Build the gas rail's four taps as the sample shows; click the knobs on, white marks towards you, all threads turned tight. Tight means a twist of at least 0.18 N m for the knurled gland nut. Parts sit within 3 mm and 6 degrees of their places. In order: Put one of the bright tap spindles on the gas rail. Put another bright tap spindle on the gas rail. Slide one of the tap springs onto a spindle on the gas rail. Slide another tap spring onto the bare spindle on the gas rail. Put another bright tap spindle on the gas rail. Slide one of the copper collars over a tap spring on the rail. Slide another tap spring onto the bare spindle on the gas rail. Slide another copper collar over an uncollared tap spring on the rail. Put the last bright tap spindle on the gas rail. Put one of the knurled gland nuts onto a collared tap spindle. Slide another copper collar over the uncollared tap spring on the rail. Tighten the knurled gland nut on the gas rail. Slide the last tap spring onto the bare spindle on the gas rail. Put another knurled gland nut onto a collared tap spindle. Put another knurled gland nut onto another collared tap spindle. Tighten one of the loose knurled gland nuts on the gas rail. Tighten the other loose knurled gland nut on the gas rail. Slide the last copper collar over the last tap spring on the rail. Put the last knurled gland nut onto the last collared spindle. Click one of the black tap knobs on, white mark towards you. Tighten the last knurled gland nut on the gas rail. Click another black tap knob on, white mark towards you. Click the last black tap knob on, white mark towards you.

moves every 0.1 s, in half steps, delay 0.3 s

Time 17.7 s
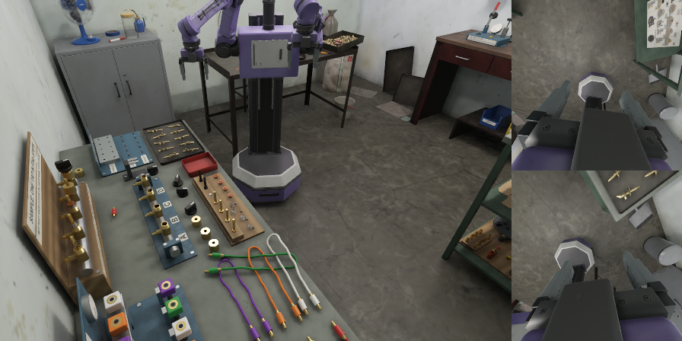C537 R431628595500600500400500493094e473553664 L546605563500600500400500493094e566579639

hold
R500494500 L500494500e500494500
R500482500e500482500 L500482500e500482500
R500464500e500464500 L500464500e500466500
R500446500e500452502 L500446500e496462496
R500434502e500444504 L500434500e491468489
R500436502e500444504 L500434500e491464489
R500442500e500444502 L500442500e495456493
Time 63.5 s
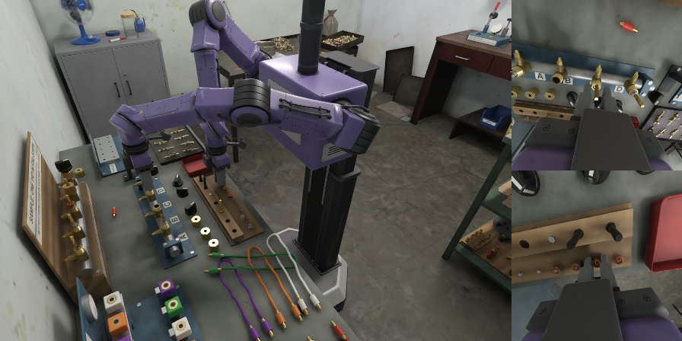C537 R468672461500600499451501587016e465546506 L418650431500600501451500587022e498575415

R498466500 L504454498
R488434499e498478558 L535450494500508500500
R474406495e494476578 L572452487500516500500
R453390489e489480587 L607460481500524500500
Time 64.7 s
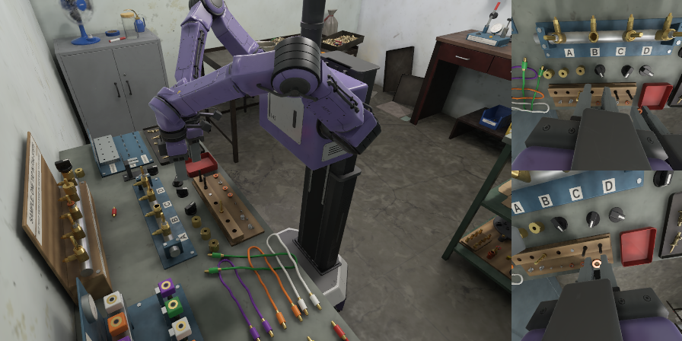C537 R448642456501600499451501587016e460543527 L450636425499600500471500596022e522548398

R368494470e460552458 L615570480500526498500
R390502477e468548461 L600586484500526498500
R419506482e477538469 L584592487500526498500
R451506489e486524480 L561584492500526498500
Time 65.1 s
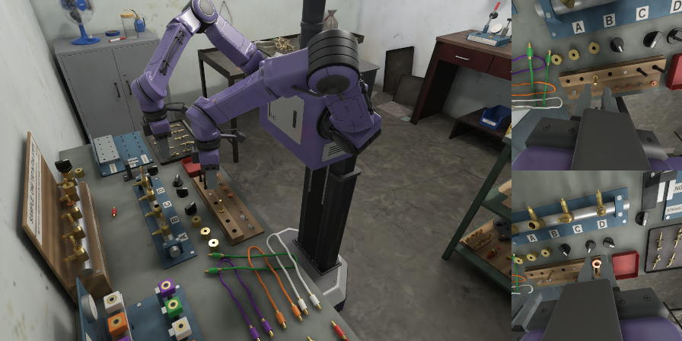C537 R425636452501600500451501587016e454550524 L471642421499600500486500599022e537544389

R473504493 L539566496500524498500
L520542498500516498500
L510522499500510500500
hold
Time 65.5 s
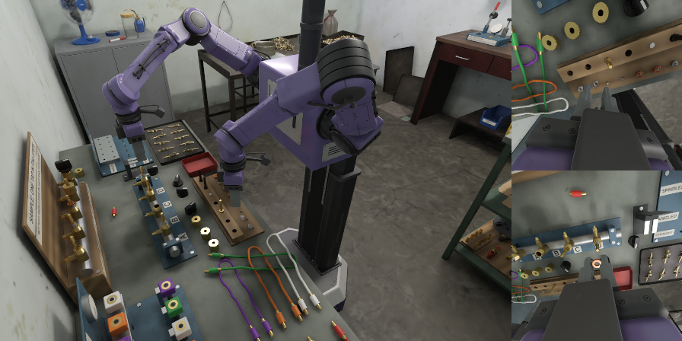C537 R409637448501600500451501587016e449557518 L486657418500600500502500600022e540547384

L502502500
hold
hold
hold
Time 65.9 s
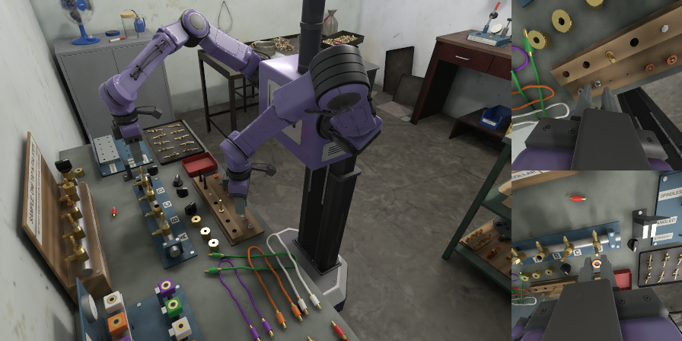C537 R408637448500600499451501587016e448558518 L489663418500600501510499600022e538549383

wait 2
R500516502 L500508500500510500500
R500532502 L500518502500520500500
R500540502 L500524504500526500500
R500536500 L500528504500526500500
R500528500 L500532502500520500500
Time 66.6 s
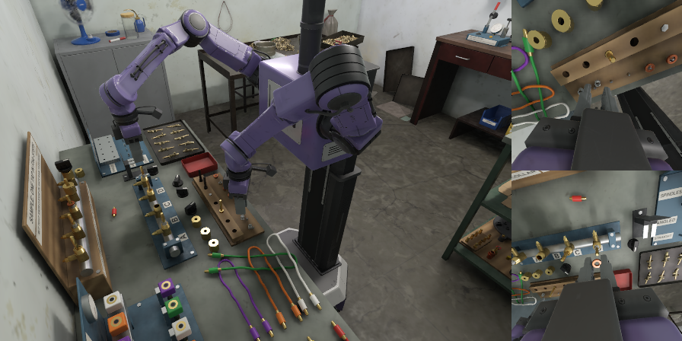C537 R408637448500600499451501587016e448558518 L489663418500600501511499599022e537549383

R500522500 L502538502e472520497
R500514500 L502534500e476518500
L502526502
hold
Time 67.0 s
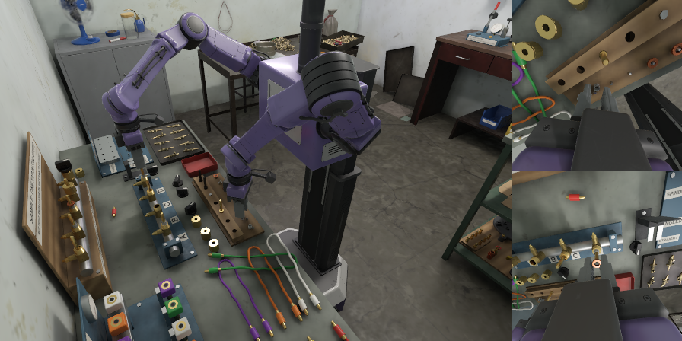C537 R408644448501600500451501587016e447560517 L489668418500600501525499597022e534552382

hold
L500500500
hold
L500500500500500500478
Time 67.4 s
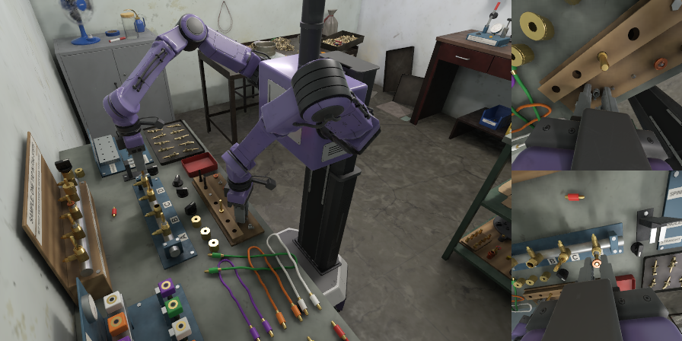C537 R408646448500600500451501587016e447560516 L489673419500600501527499596022e530554382

hold
L500500500
hold
hold
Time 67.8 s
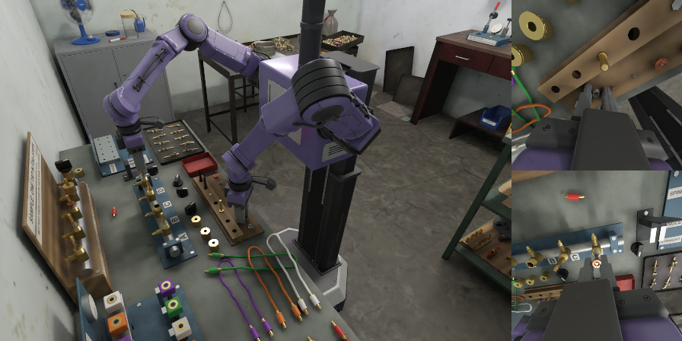C537 R408645448500600500451501587016e447560516 L489673419500600501527499596011e530554382

hold
R500512500
R500522500
R502532500
R502534498
R500528500
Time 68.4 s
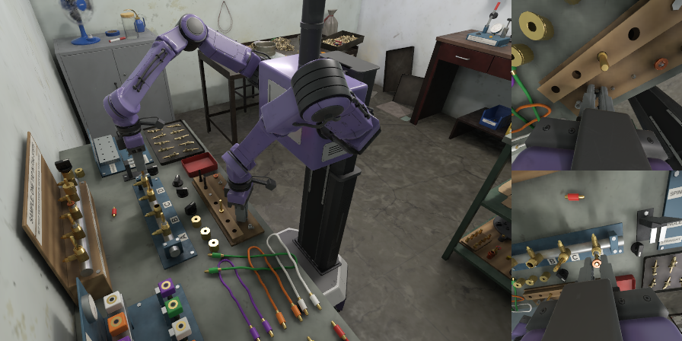C537 R408646448500600500451501587016e447561516 L489673419500600501527499596011e530554382

R500518500 L500498500
R500508500 L500484500
R502504500500500500514 L500464500500498500500
L496434502500490500500
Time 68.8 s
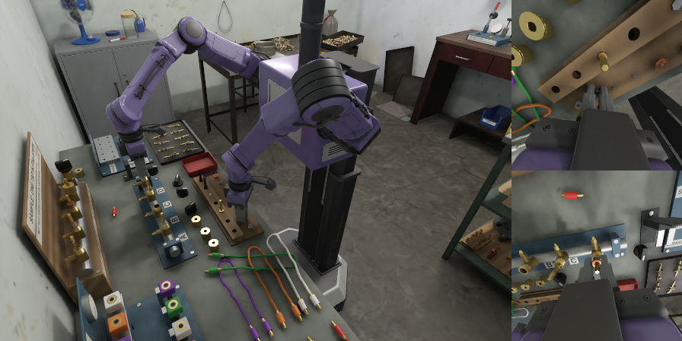C537 R408652448500600500451501587016e446562515 L489673419500600501527499596011e530554382

R500498500 L490410501500480500500e558466500
R500484500 L478392504500474500500e558464506
R500468500 L461386506500472500500e545468513
R500450500 L441390510500470498500e518472524
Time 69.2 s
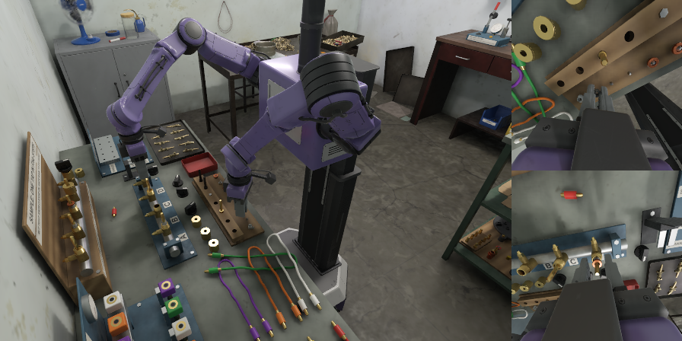C537 R408653448500600500451500587030e446563515 L489665419500600501524500597011e534552382

R506442503e510478517 L422402514500470498500e491480533
R533450513e517466530 L404420518500470498500e464488540
R566466527e524452543 L391436519500472500500e443496546
R597482538e533444550 L381452520500472500500e429506549
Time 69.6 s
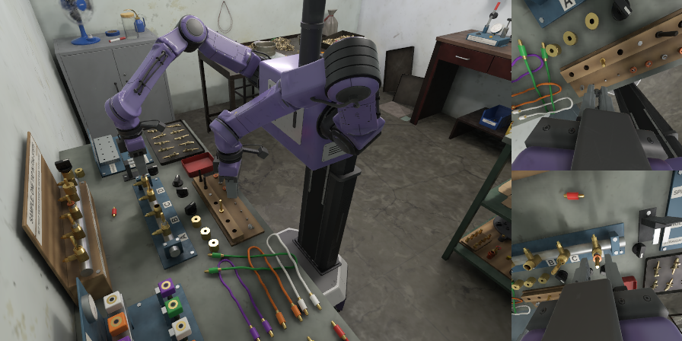C537 R408647448500600500451501587030e447561516 L482647420500600500507500600011e542546384

R612492544e537444550 L377466522500470502500e420516552
R618502544e539450548 L375480523500470502500
R618512544e538456542 L373490523500470502500
R616522544e535464534 L371500521500472502500
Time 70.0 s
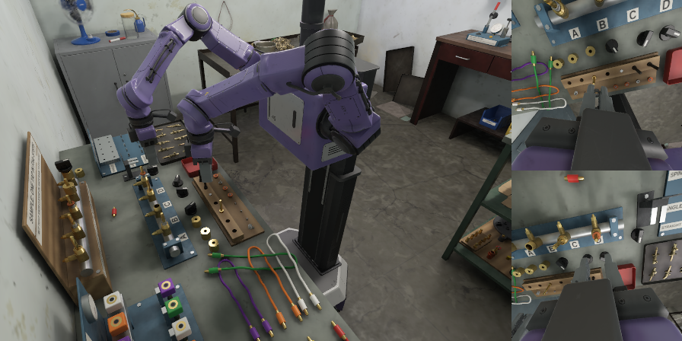C537 R419641452500600499451501587030e450554522 L463636423501600500490500599011e534544391

R614532546e534468526 L371506521500472502500
R610542544e531474513 L371512519500472502500
R606554541e526480499 L377516520500470502500
R595570536e518488478 L400516516500472502500
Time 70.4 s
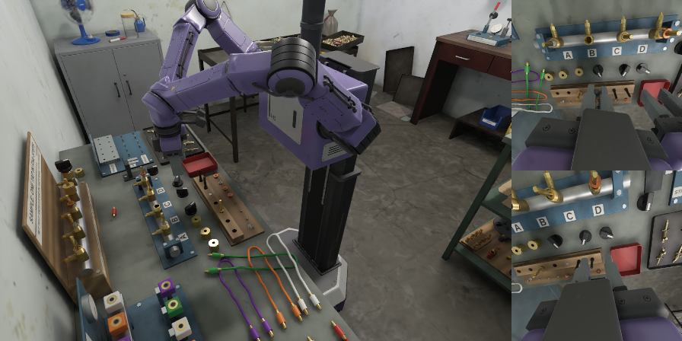C537 R439643460500600499451500587030e457546529 L441634427501600501473500596011e519550401

R581580530e510496461 L426514513500474502500
R558572522e505502456 L457510506498482502500
R537556514e500506460 L478506502498488502500
R517536506e499506474
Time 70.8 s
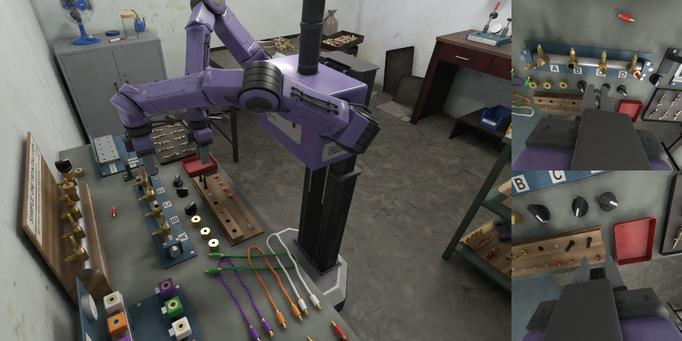C537 R457653466500600500451500587030e462542530 L422636430501600501457500590011e504565412

R508520503e498504484 L496500500
R504510502e499502494
Re498500498
hold
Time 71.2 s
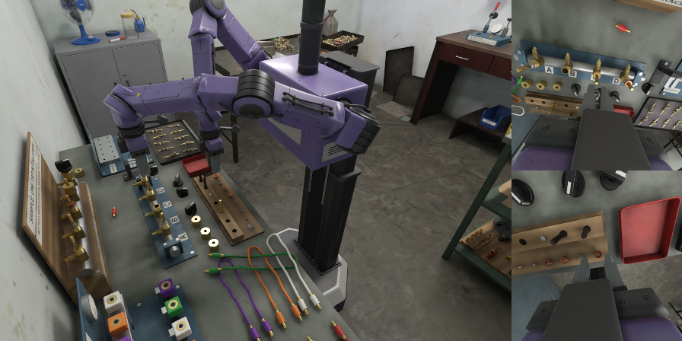C537 R463662469500600500451500587030e463542523 L418637431501600500451500587011e500571416

hold
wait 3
R500514502 L500512500
R502528504 L500524500
R502540504 L500534500
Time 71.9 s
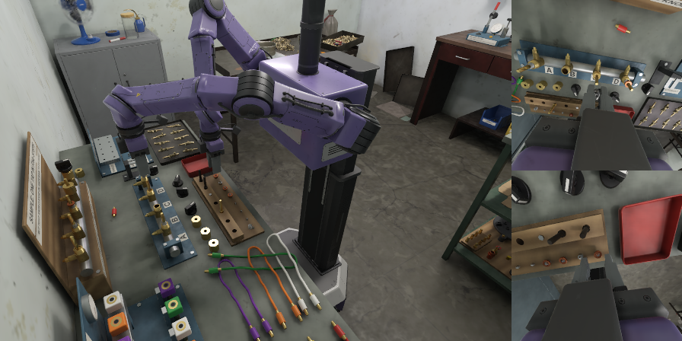C537 R463663469500600500451501587030e462543522 L418637431500600500451500587011e500571416

R500540502 L500534498
R500534502 L500528500
R500522500 L502522500
R502512500
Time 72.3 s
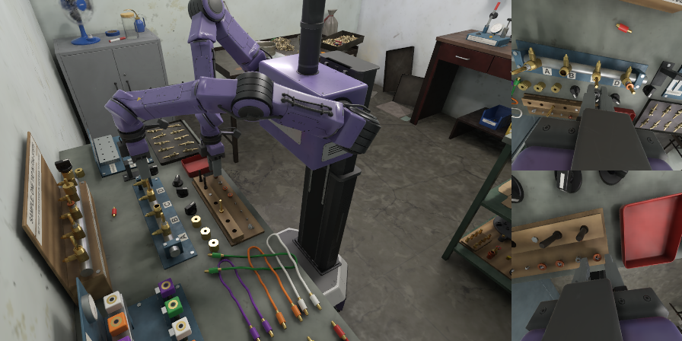C537 R463668469500600500451501587030e462544518 L418641431501600500451500587011e499572416

L502506500
hold
R500500500
R500500500500500500470
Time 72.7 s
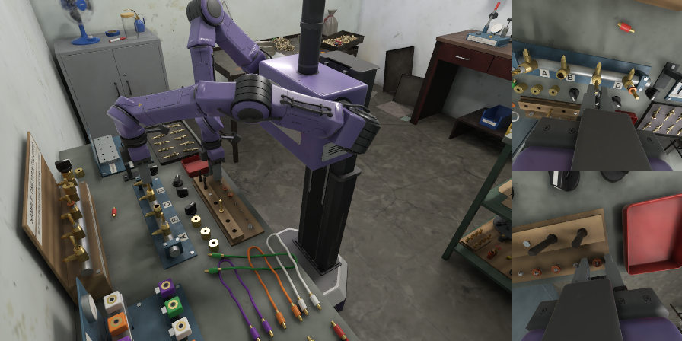C537 R463672469500600500451500587030e462545514 L418644431500600500451500587011e499573416

hold
hold
hold
hold
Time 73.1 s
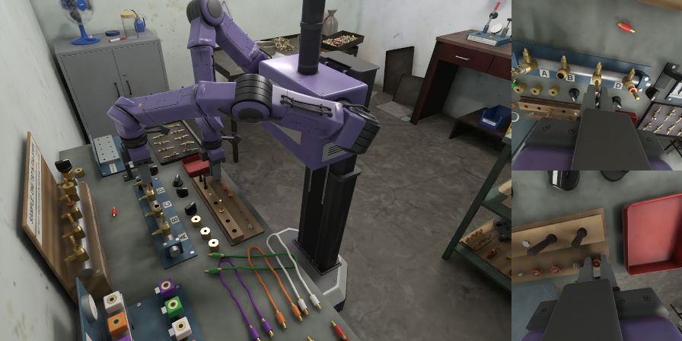C537 R463672469500600500451501587016e462545514 L418644431500600500451500587011e499573416

hold
L500516500
L500534500
L500550500
L500550500
L500538500
L502524500
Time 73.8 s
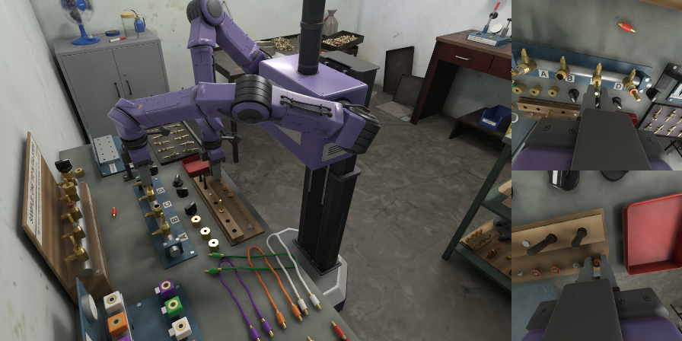C537 R464672470500600500451501587016e462545514 L418647431500600500451500587011e498574416

hold
L502508500500500500511
hold
hold
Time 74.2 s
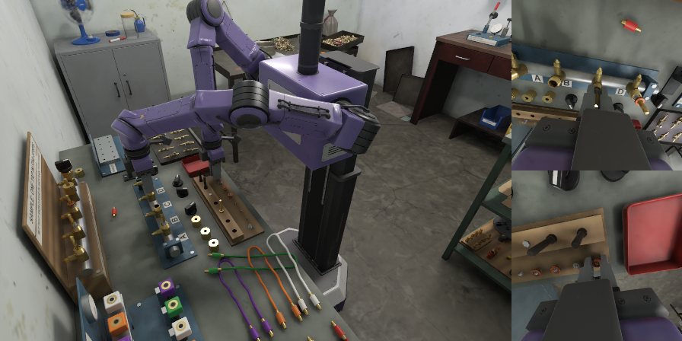C537 R463672469500600500451501587016e462545514 L418653431500600500451500587011e497576416

hold
L500494500
L500478500
L500460500
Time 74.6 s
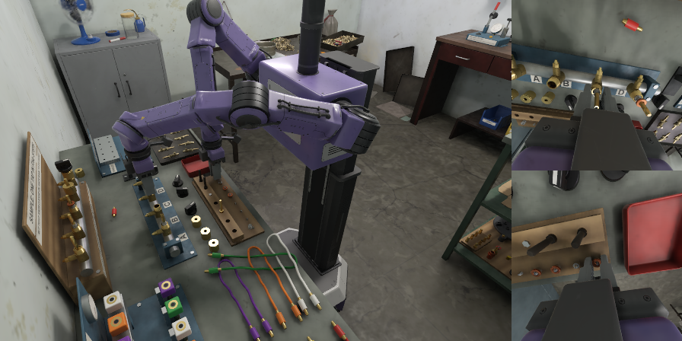C537 R463672469500600500451500587016e462545514 L418655431501600500451500587022e497577416

L500440500
R500496500 L506432499
R500484500 L535442494
R498466500e501490532 L572466487e553418457
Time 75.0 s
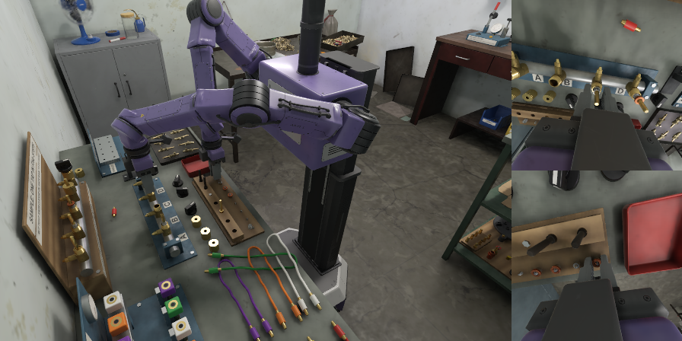C537 R463672470500600500451500587016e462545514 L418652430500600500451500587022e498575416

R493436493e502484557 L604490483
R482408484e505480573 L621502480
R465392468e503484571 L627512481
R450390457e501492552 L627516479
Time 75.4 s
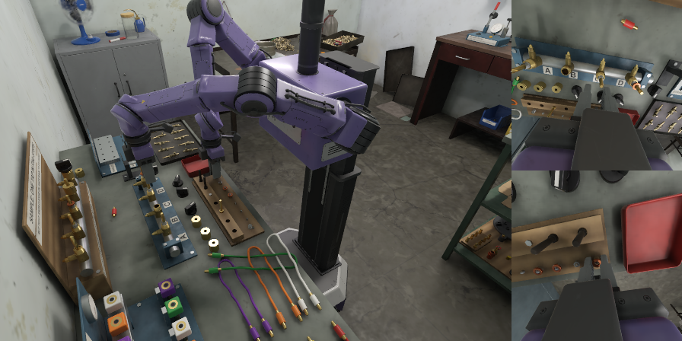C537 R463670470500600500451501587016e462544516 L423642430500600500451500587022e502566413

R434402443e494504523 L627522479
R421414432e486512497 L625528479
R409432422e479520472 L623534478
R404446418e475528453 L615536480
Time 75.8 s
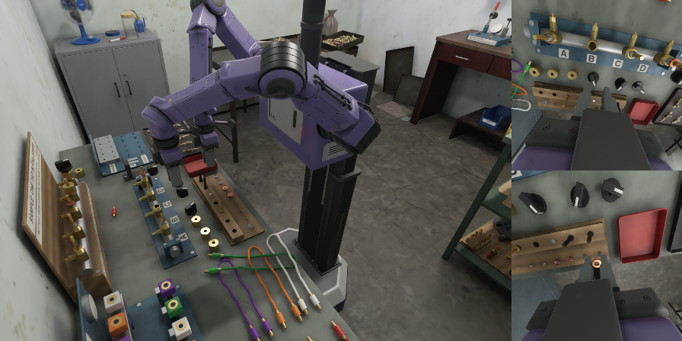C537 R458653465500600499451501587016e462542528 L443643426500600500451500587022e516552405

R400462413e472536439 L592534485
R399472411e471544431 L563530490
R397484411e470554422 L537522494
R398492415e472560419 L519514496
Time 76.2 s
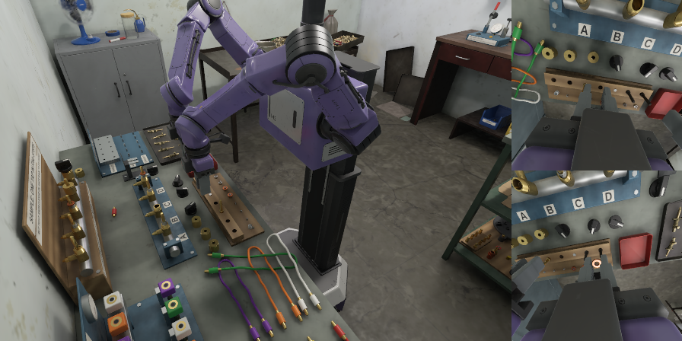C537 R444640453501600500451500587016e459545525 L464648423500600500451499587022e528544399

R417502429e479558429
R439504447e487546446
R465506468e493530467
R480502484e496516481 L502498502
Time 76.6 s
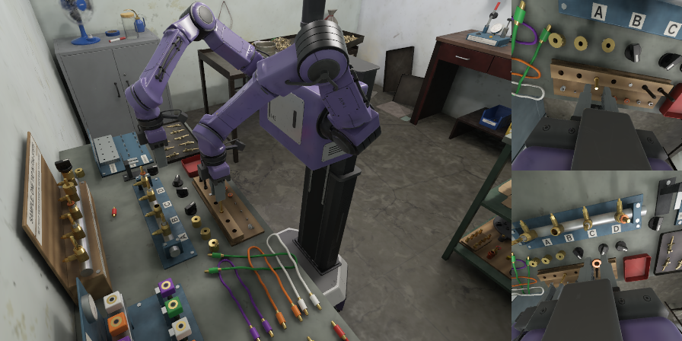C537 R426636438501600500451500587016e454553512 L473653421500600500451500587022e531542398

R493502493e499508492
hold
hold
hold
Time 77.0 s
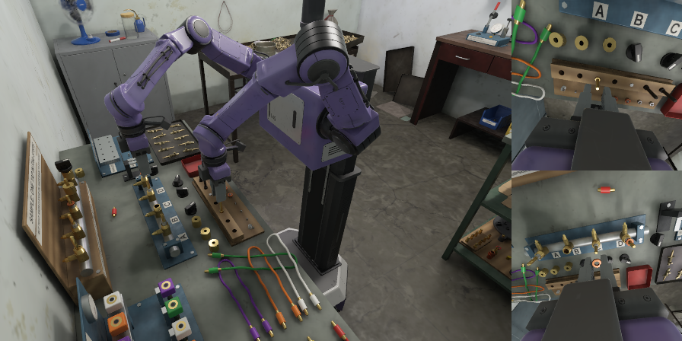C537 R418637431501600500451501587016e452560505 L473653421500600500451500587022e531542398

hold
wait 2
R500516500 L502516502
R500532500 L503532506
R500542500 L503544506
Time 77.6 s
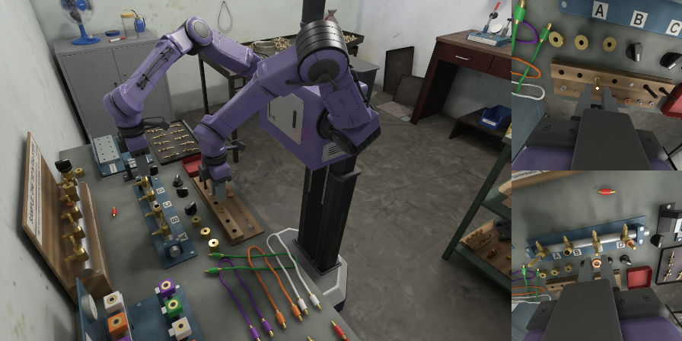C537 R418637431500600500451501587016e452560505 L473653421500600500451500587022e531542398

R500538500 L502544504
R500530500 L500534500
R502522500 L500524500
R500514500 L500512500
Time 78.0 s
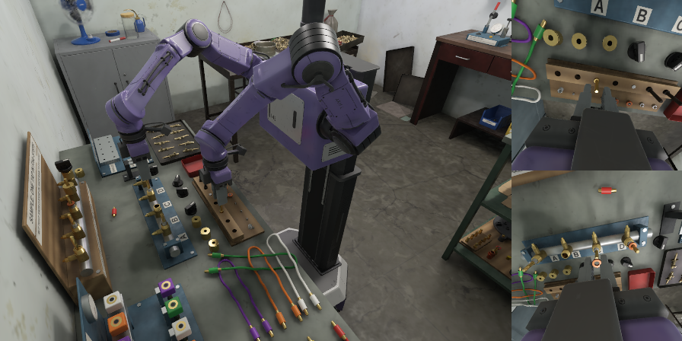C537 R418642431500600500451500587016e451562504 L473658422501600500451500587022e529544399

hold
R500502500
hold
L500500500500500500478
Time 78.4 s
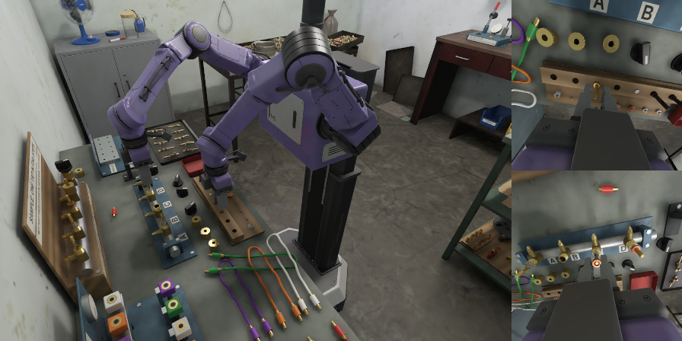C537 R418645431500600500451500587016e451563503 L473662422501600500451500587022e526545400

hold
hold
hold
hold
hold
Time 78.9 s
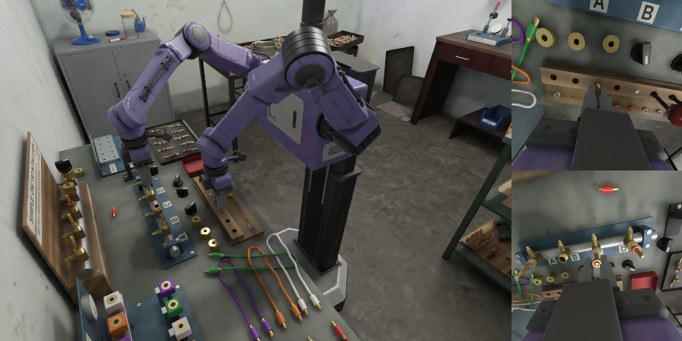C537 R418646431500600500451501587016e451563503 L473662422500600500451500587007e526545400

R500510500
R500522500
R500532500
R502534500
R502528500
R500518500 L500498500
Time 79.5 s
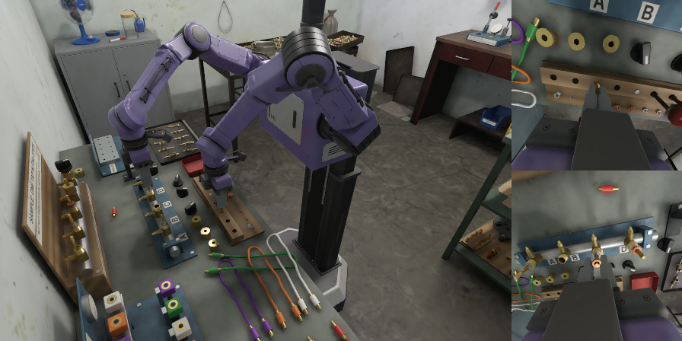C537 R418647431500600500451500587016e451564503 L473662422500600500451500587006e526545400

R500508500 L500486500
R500504500500500500534 L502472500
L502456500
R500500500 L496446500
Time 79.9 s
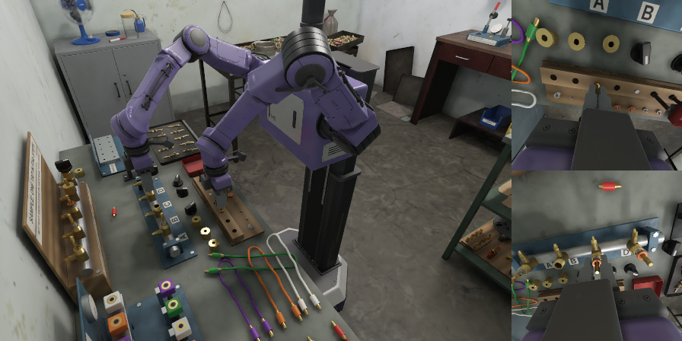C537 R418652431500600500451500587016e450565502 L473662422501600501451500587006e526545400

R500484500 L465442492
R500466500e501490508 L431442487e491510489
R500448500e505482513 L402444480e469524491
R497440506e506476519 L386448478e456532497
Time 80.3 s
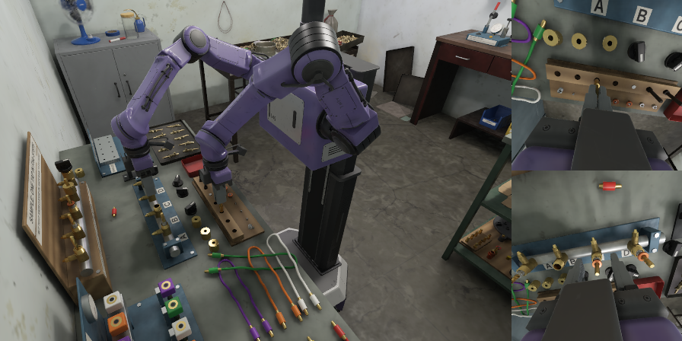C537 R418653431500600500451500587050e450566502 L473656422500600500451500587006e530543399

R498438536e506460543 L380452476e445538506
R501442572e505448573 L378454477e438544512
R501450607e504442601 L376462477e432554515
R501460627e506448615 L380472478
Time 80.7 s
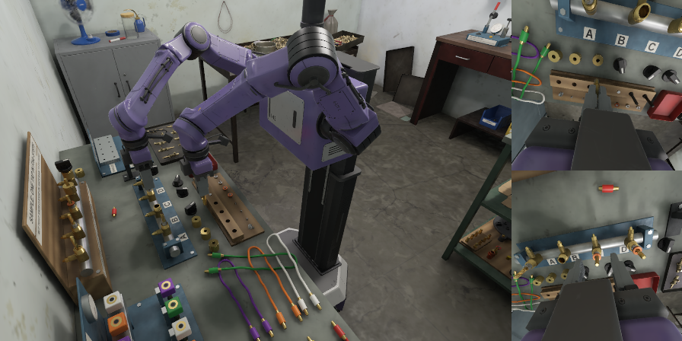C537 R418645431500600500451500587050e451563503 L459646419501600501451500587006e526546398

R500468635e509456624 L401488482
R500474637e513466626 L427502486
R502478637e517476626 L457506492
R504480639e521484625 L478506496
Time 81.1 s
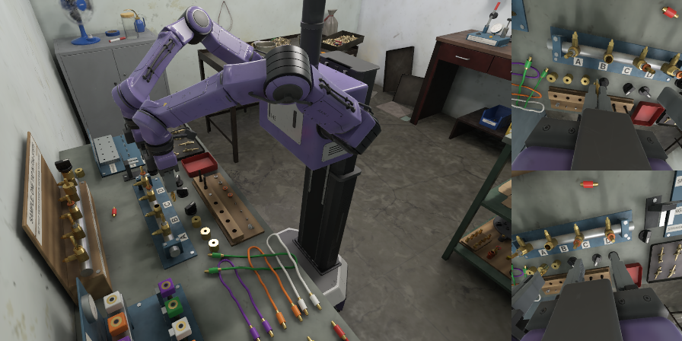C537 R418636446500600499451501587050e451554518 L438639415501600501451500587006e515555400

R504482639e527494625
R502486635e530502620
R502492613e528510599
R501496587e522512575
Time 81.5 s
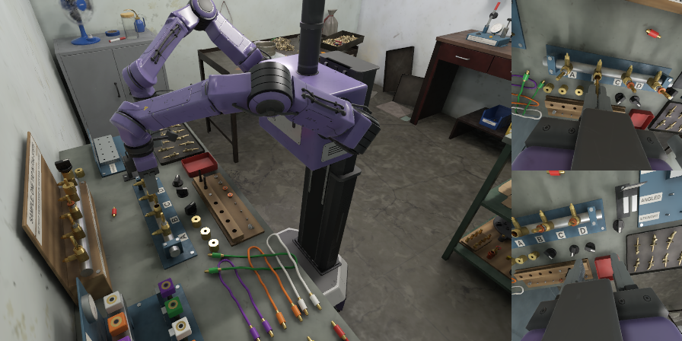C537 R418632469500600499451501587050e454549540 L428639413501600501451500587006e508562403

R501498552 L500500498
hold
hold
hold
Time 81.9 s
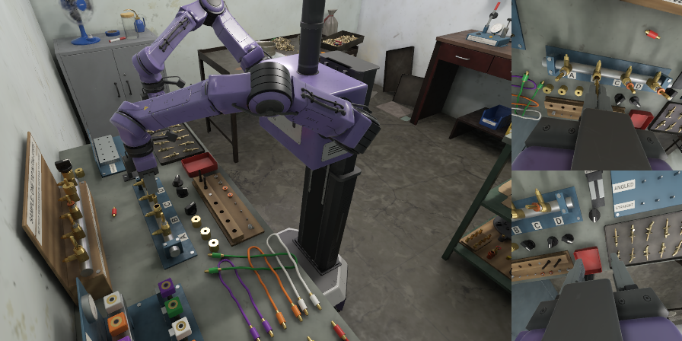C537 R418630489500600499451501587050e459550559 L428640413501600500451500587006e508562403

L500500500
hold
hold
L500508502
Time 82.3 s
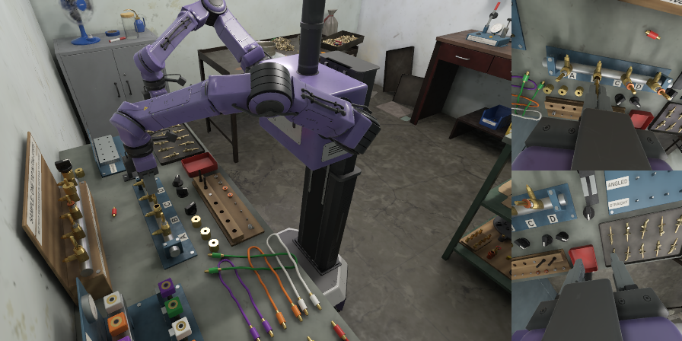C537 R418630492500600500451501587050e460550561 L428640413500600500451500587006e508562403

L500518502
L500522502
L500520500
L500512500
hold
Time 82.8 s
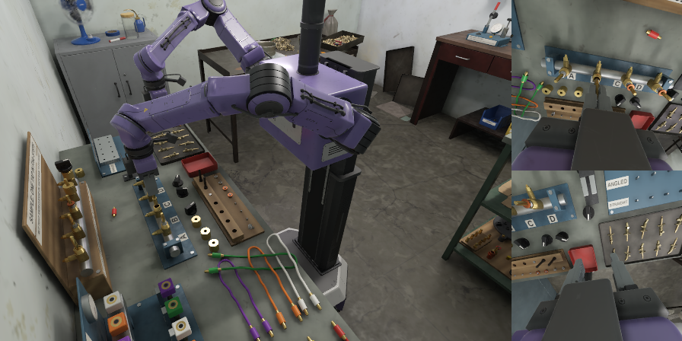C537 R418630492500600500451500587050e460550561 L428641413501600500451500587006e508563403

L500502500
hold
hold
hold
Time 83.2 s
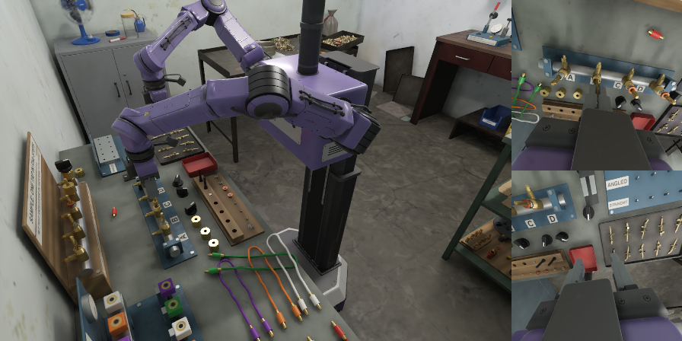C537 R418630492500600500451500587050e460550561 L428644413501600500451500587006e507564403

L500508500
L500518500
L500526500
L500528500
L502522500
L502516500
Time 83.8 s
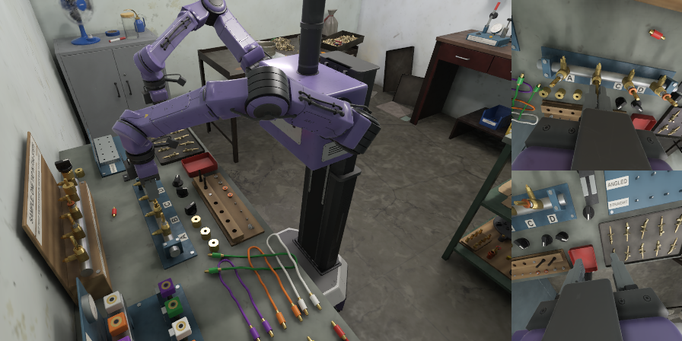C537 R418630492500600500451500587050e460550561 L428645413500600500451500587006e507564403

hold
L500504500500500500540
L500502500500500500540
L500502500500500500540
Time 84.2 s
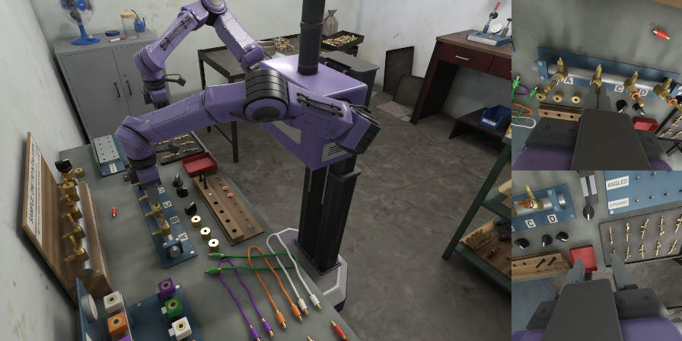C537 R418630492500600500451500587050e460550561 L428649413501600500451500587006e506566403

L500500500500500500514
L500498500
L500488500
L500476500
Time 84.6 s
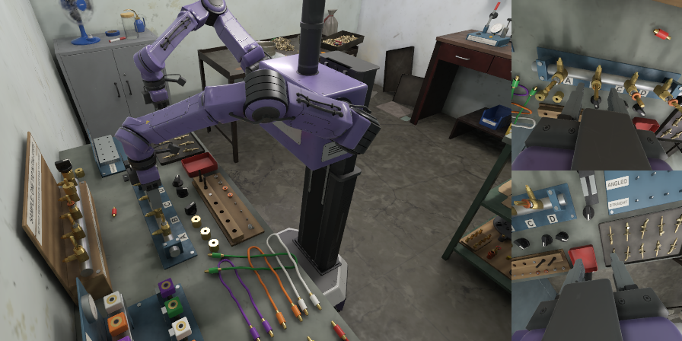C537 R418630492500600500451500587050e460550561 L428650413500600500451500587046e506566403

L500464500
L504454496
L528450481
L556448460
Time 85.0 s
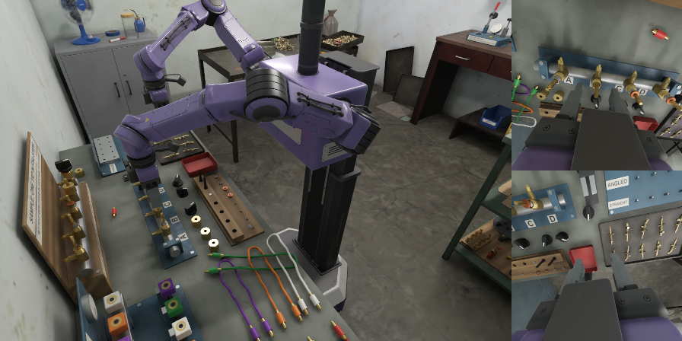C537 R418630492500600500451500587050e460550561 L428647413501600500451500587050e506565403

L584450442e580436446
L600456432
L606462428
L608468427
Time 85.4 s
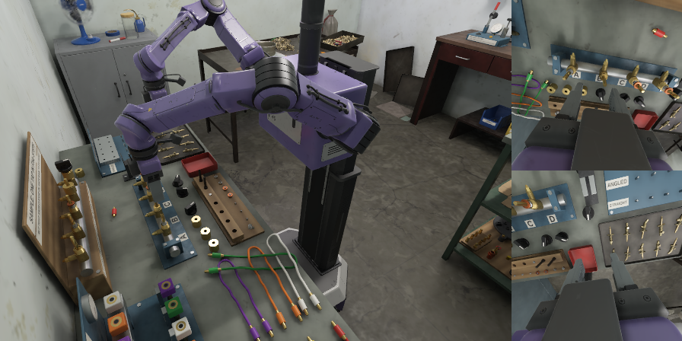C537 R418630492501600500451501587050e460550561 L433639409500600500451500587050e511559401

L608472427
L608476427e608472449
L610480427e610482451
L610484425e611490453
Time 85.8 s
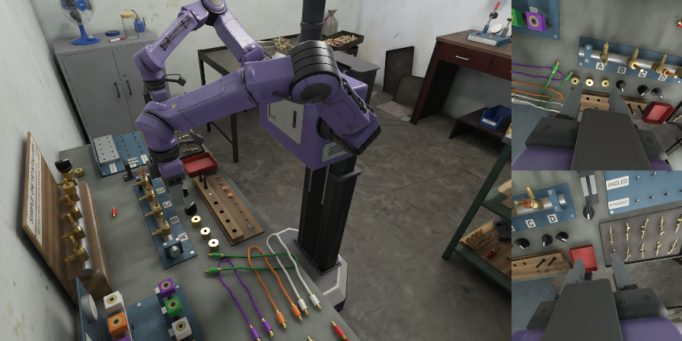C537 R418630492501600500451501587050e460550561 L451632397500600500451499587050e527549391

L610490425e611498459
L604496428
L589504441
L567508455
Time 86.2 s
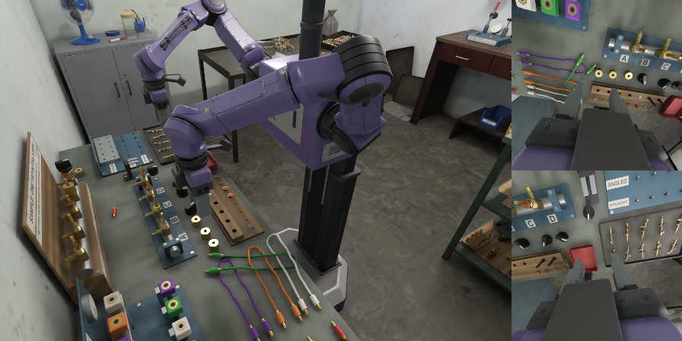C537 R418630492501600500451501587050e460550561 L469629384500600501451499587050e546545383

L539508474
hold
hold
hold
